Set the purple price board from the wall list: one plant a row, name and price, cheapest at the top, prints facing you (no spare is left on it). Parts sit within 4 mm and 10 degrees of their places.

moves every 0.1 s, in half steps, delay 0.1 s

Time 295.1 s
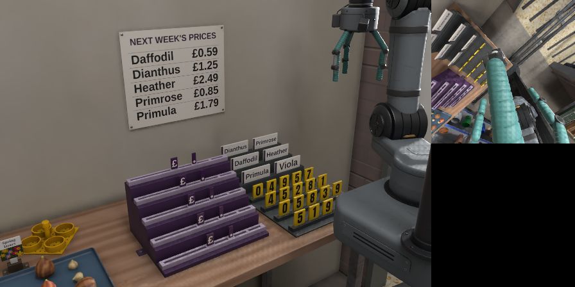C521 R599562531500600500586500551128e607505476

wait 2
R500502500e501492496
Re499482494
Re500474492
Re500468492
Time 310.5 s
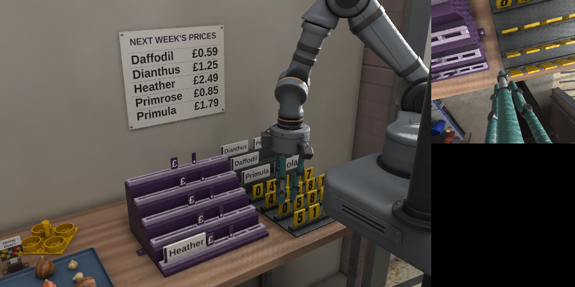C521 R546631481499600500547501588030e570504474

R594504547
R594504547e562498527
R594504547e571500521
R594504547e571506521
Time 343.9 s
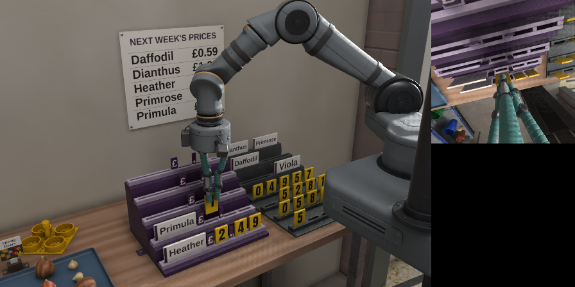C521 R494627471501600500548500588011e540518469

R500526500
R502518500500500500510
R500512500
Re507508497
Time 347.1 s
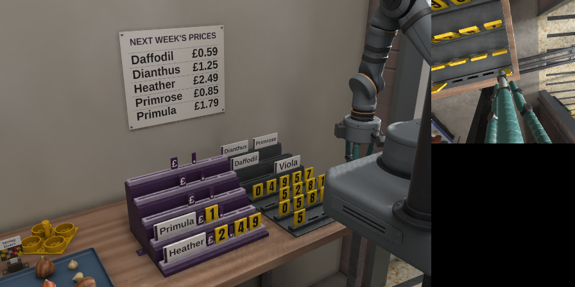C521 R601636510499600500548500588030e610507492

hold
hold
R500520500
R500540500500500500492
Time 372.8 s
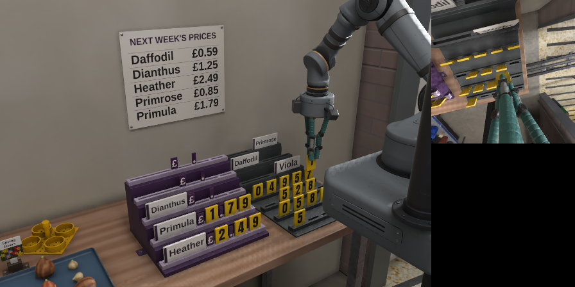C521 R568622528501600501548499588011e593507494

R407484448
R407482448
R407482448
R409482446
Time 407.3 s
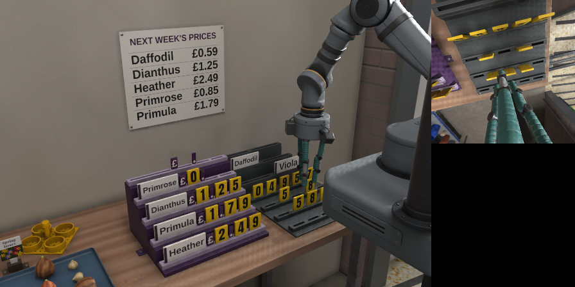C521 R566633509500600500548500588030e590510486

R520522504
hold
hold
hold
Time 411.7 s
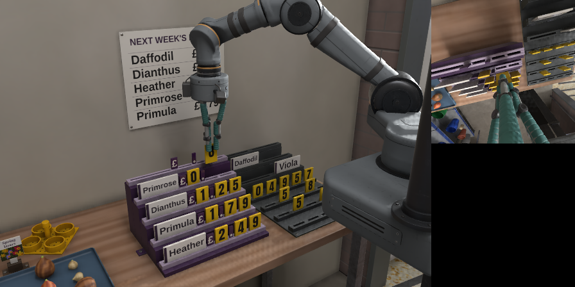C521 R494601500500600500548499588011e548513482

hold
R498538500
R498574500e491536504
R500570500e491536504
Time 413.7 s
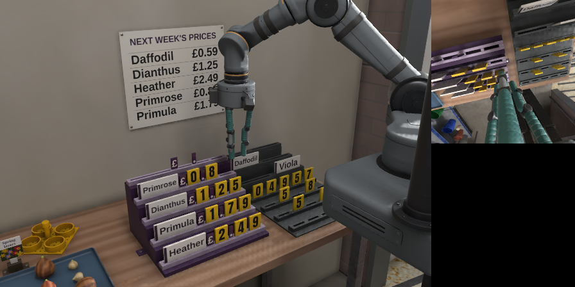C521 R513607501499600500548500588030e562509482

R585548502e550502496
R587550504e550506496
R589550505
R587550504
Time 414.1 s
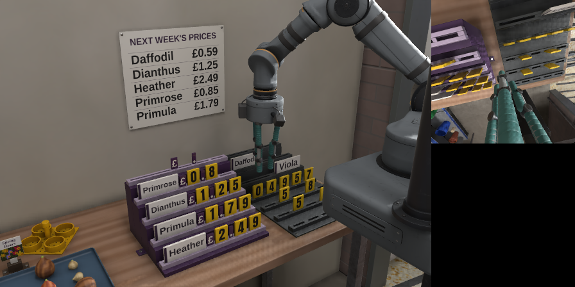C521 R533618501499600500548500588030e574509481

R585550504
R585550504
R581550503
R561550503
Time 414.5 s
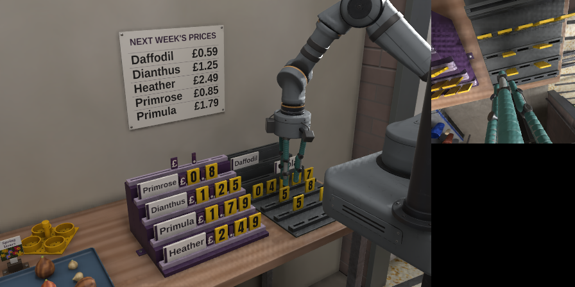C521 R554631502499600500548500588030e584511482

R535544501500500498500
R514526501
hold
hold
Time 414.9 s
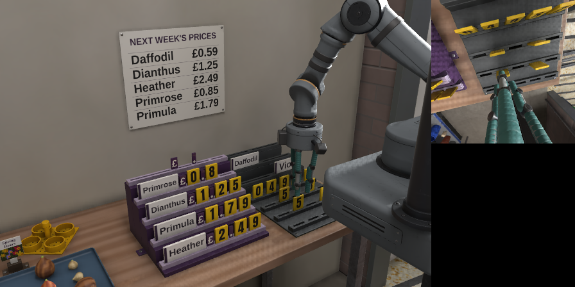C521 R558637502500600500548500588030e584513483

hold
R500520500
R500540500500500500492
R500538502
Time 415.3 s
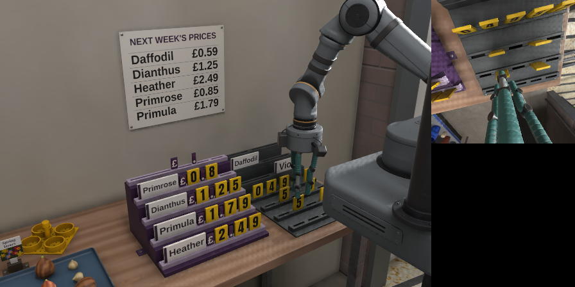C521 R558640502500600500548500588030e584515484

R500524502
R502512500
hold
hold
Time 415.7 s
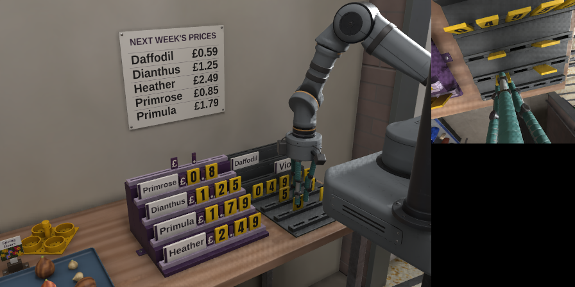C521 R558645502500600500548500588022e581519486

R500500500500500500478
hold
hold
hold
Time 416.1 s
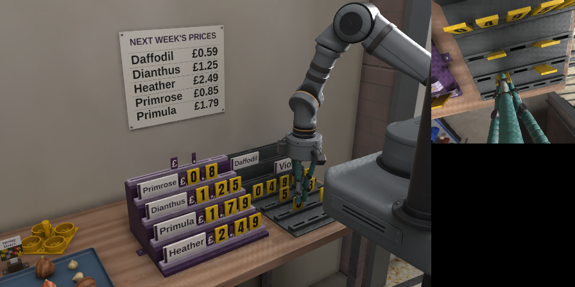C521 R558645502500600500548500588012e581519486

hold
hold
R500496500
R498472500
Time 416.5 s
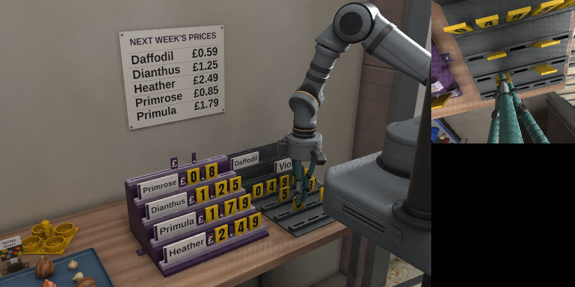C521 R558644502500600500548500588011e581519486

R494446499e520466482
R471428500e512462480
R446422503e499462484
R423428506e479478492
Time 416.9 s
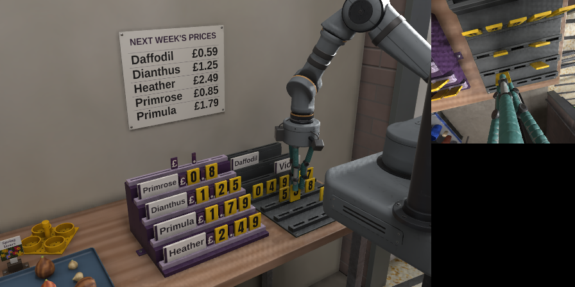C521 R552630503500600500548500588011e584510482

R409436507e468488497
R405440506e458490503
R403440506e452496506
R403440506
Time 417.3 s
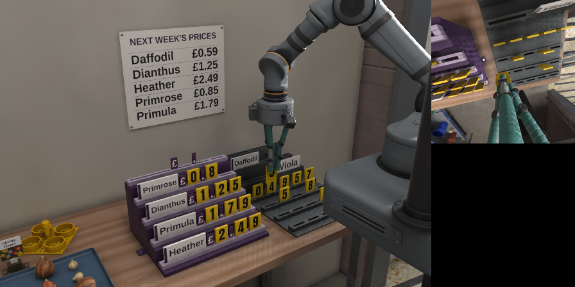C521 R535617504500600500548500588011e578509482

R405440506
R405440506
R409444507
R421464506
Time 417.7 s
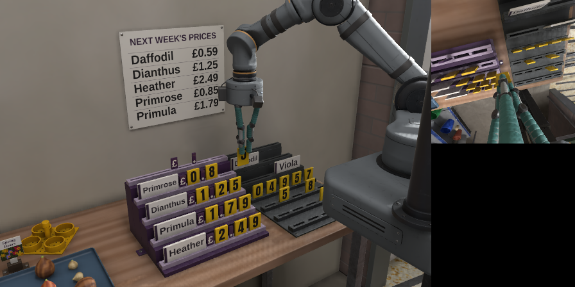C521 R514604505500600500548500588011e566508484

R440484504
R469496502
hold
hold
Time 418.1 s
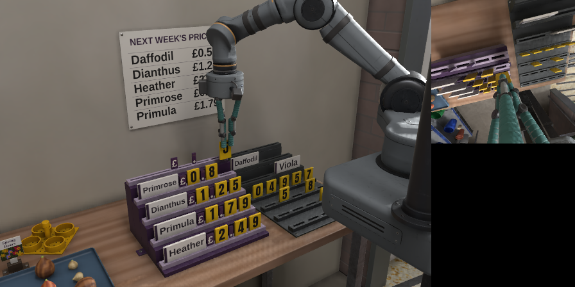C521 R504600506501600500548499588011e557511485

R500500500
R498508500
R500540500
R502570500
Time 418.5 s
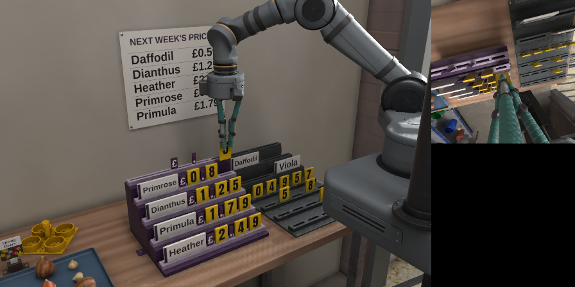C521 R504604506500600500548499588011e556512485

R500564502
R500544502
R500528500
R500520498500500502510
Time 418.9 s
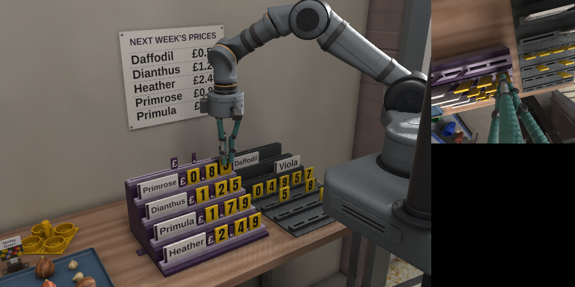C521 R504615506500600500548500588011e554516486

R500510500
hold
hold
R500496500500500500509
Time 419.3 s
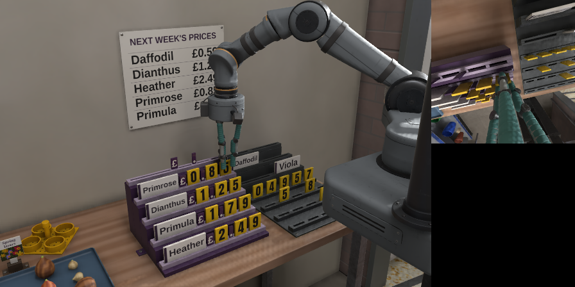C521 R504616506500600500548500588022e554517487

R500474500
R502448502
R505432513e516478501
R512434531
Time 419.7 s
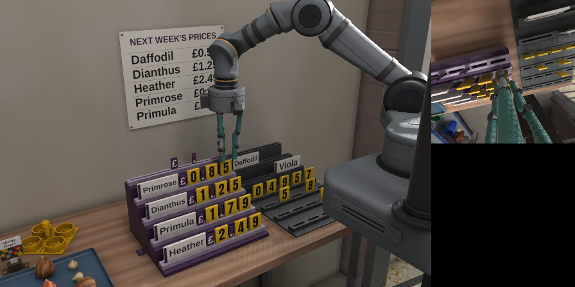C521 R504609507500600500548500588030e555514486

R522474560
R529520584
R533544595
R535546595
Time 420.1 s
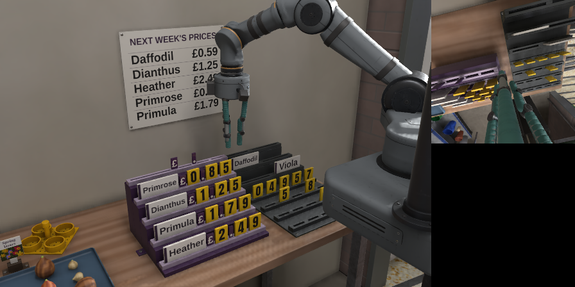C521 R510606521500600500548500588030e558514492

R535544593
R534542591
R533544593
R530546590
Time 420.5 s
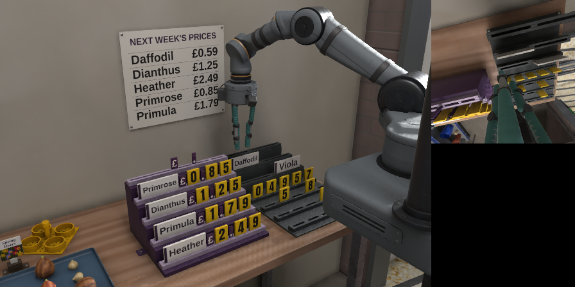C521 R517615542500600499548501588030e559522504

R522544568
R514538542
R506522520
hold
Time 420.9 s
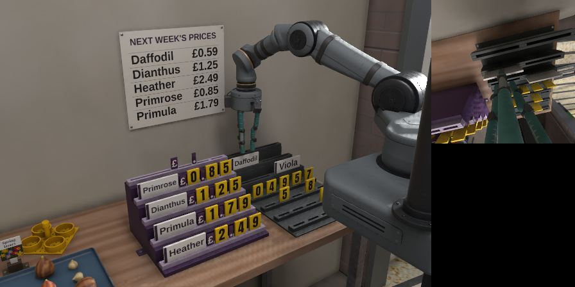C521 R522625555500600499548501588030e559531515

R500500500
hold
R500504500
R500520500
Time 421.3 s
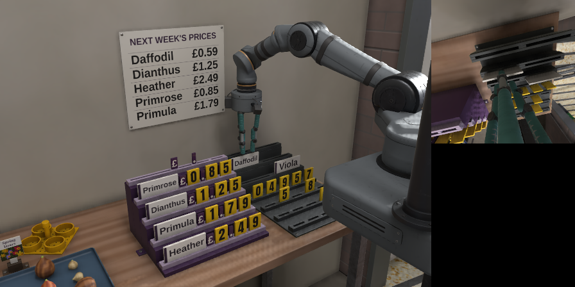C521 R522625555500600500548500588030e560531515

R500538500500500500492
R500538500e499526504
R500526500e502520500
R500512500
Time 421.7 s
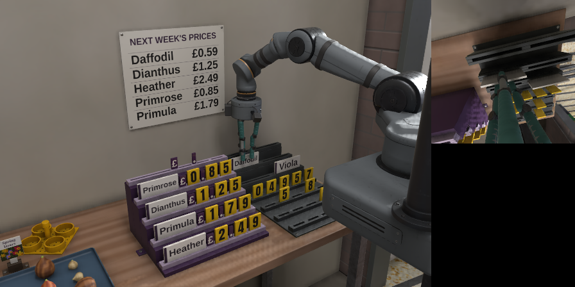C521 R522632555500600500548500588022e559536515

hold
hold
R500500500502500500478
hold
R500498500500500500500
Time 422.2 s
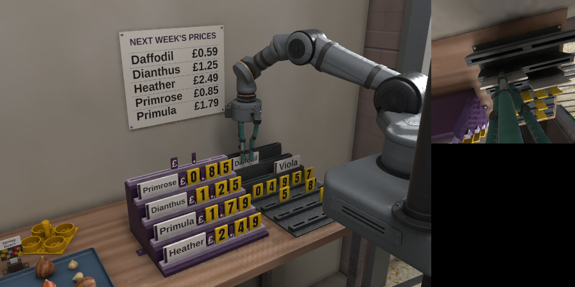C521 R522633555500600500548500588021e559536515

hold
hold
hold
R500496500
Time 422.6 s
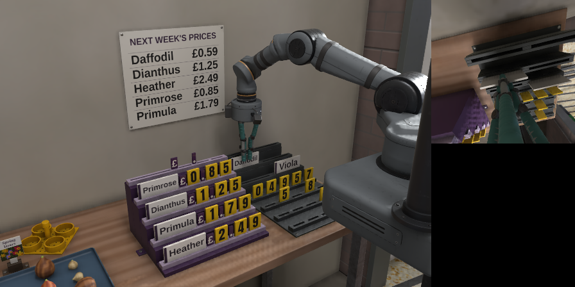C521 R522633555500600500548500588012e559536515

R500476500
R497452497
R481434482
R463432462
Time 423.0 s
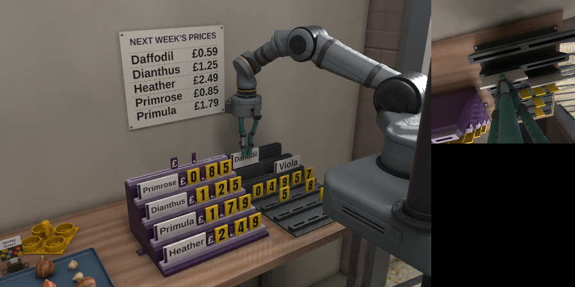C521 R522627555500600500548500588011e560533514

R444442445
R434456437
R432462436
R432460436
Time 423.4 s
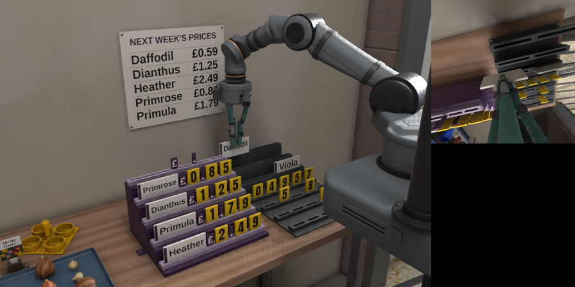C521 R509613542500600500548500588011e552524505

R434458435e460492465
R434460435
R432462434
R430462436
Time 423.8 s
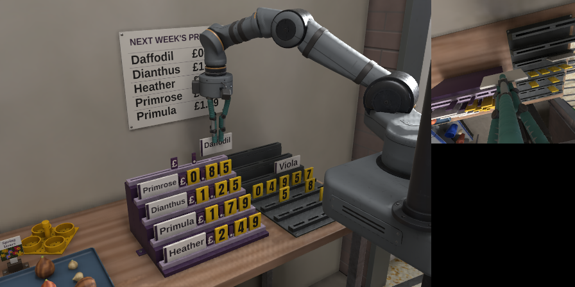C521 R496605530500600501548500588011e545522499

R432462436
R432462434
R432466434
R430468434
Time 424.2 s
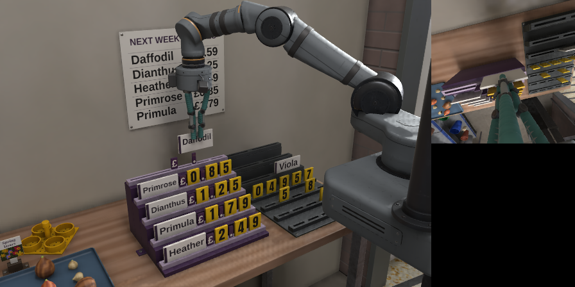C521 R480597515500600500548500588011e534520490

R428470434
R429472432
R429480432500498500500
R430492434
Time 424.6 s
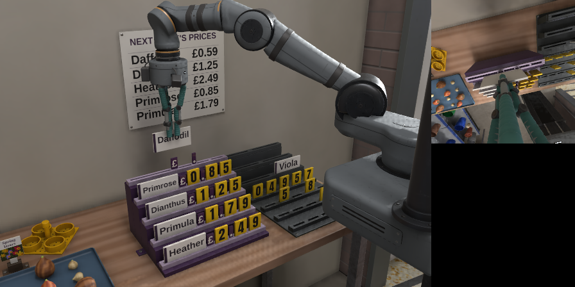C521 R465590500500600500548500588011e520522481

R444508447
R462520465
R483514486
hold
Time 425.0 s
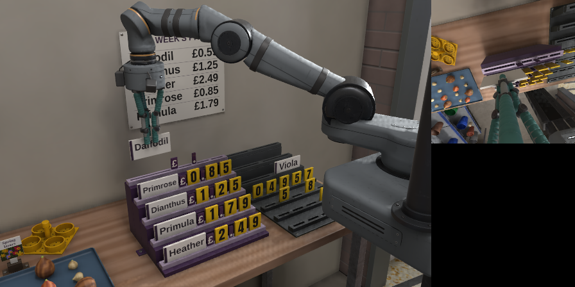C521 R452591488501600500548499588011e507527471

hold
hold
R500538498e506522509
R500574498
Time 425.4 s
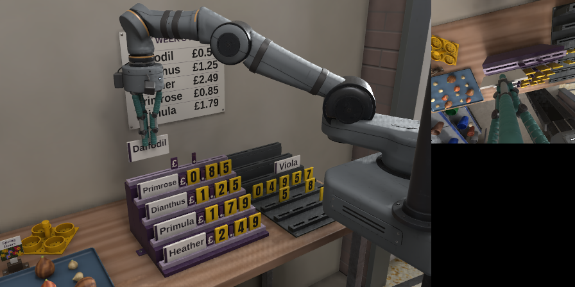C521 R452592488500600500548500588011e508529472

R502570500
R500544500
R500526498
R500518498500500500510
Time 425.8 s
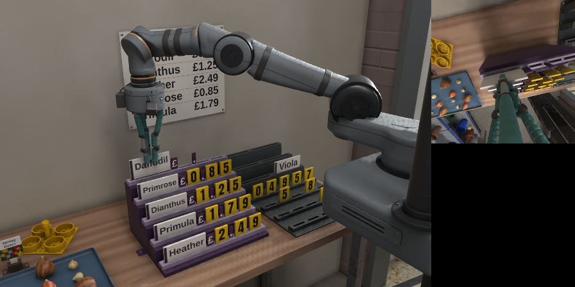C521 R452605488500600500548500588011e509535474

R500510500
R500504500
hold
R500496500500500500508
